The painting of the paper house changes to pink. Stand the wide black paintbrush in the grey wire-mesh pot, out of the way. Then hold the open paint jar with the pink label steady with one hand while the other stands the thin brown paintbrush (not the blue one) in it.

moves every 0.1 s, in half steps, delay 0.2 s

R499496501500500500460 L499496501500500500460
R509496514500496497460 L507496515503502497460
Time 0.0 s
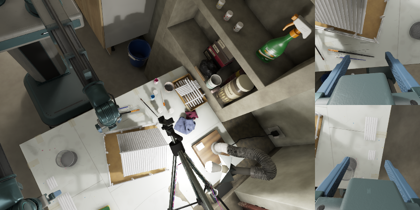C569 R435716215500600500416500446080e420653236 L487716289500600500416500446080e474653311

R523496531498488493460 L523496539508504491460
R539494552497478489500 L538494567514506486500
R552494567497472486460 L547490587521508481500
R559494577496468485473 L553486598525508480460
R559492580496468485500 L553482601527508481470
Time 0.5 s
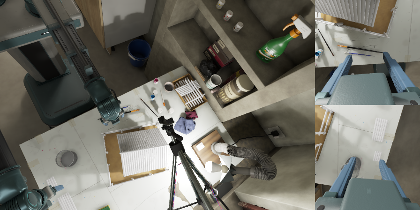C569 R443716225507600499424505435039e423653246 L495715302510599510414513451056e474653317

R561492581497468483500 L550478601528508483500
R562490582497466483500 L548472602529508481500
R561490584495466482500 L546468603529506481500
R559488585494468483500 L541466604529504484500
R559486588494468483500 L537462603529504487500
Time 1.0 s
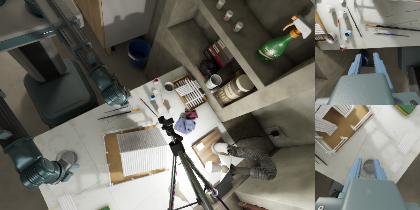C569 R458714245521598499447511416026e427653262 L507710326526592531415537463026e476653327

R558484590495468482500 L534456603532504487500
R557484591495468482500 L530454601532502487500
R557484594494468483500 L526452600532500490500
R557484594494468483500 L521448599532498490500
R555482595494468483500 L520446597532498490500
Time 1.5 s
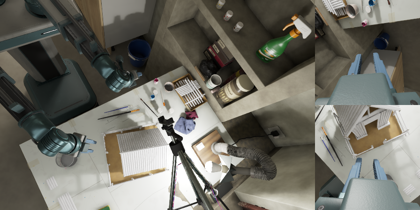C569 R474711269536593503476512404026e431653281 L517700354537576554419555478026e477653339

R552482595495470482500 L514444595532496492500
R550480595495470482500 L509440592532494492500
R548480597494470480500 L504438588532494492500
R547480598493470482500 L500438586532494495500
R544480593494472483500 L497442578530492495500
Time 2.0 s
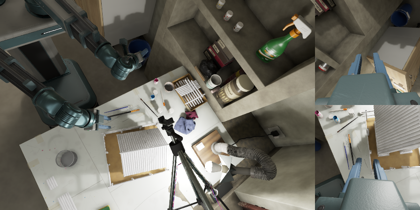C569 R489707295548587511507508401026e437653300 L522686380540553575424565494026e478653350

R538480581496476485500 L495446568525492497500
R528484566497482489500 L494454552521494498500
R519486549497486492500 L494464538516494498500
R510490530500492494500 L495478523510496498500
R503494511500496497500
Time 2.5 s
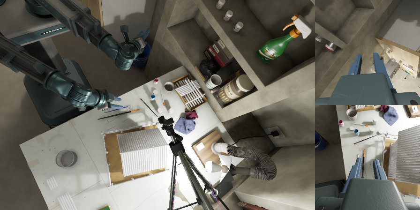C569 R500703317556581518530500405026e441653317 L521673399535532588426567505026e479653360

hold
L497496500
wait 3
R496498501 L496498501
hold
R496496501
hold
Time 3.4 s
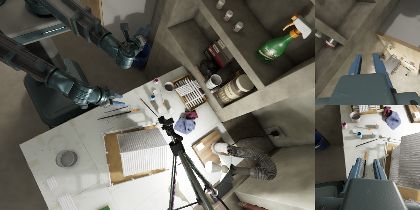C569 R500703319557580519532500405026e441653318 L521672400535530589426567506026e479653360

hold
R497498500
R497504500e499508499 L497502500e497508500
R499512501e500516500 L497512500e497516500
R499522501e500526500 L497522500e499526501
R499530501e500534500 L497532503e499534501
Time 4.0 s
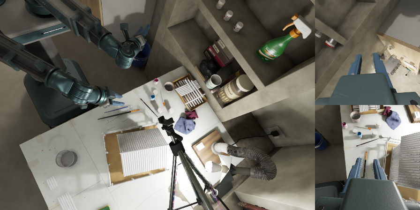C569 R500704319557580519532500405026e441654317 L521673400535530589426567506026e479654360

R497540500e500540500 L497540503e499540501
R497548500e504544501 L497548500e499544501
R499552501e506544503 L497552500e499544501
R499550501e504544501 L497550500e499544501
R497550500e503544500 L499548501e499544501
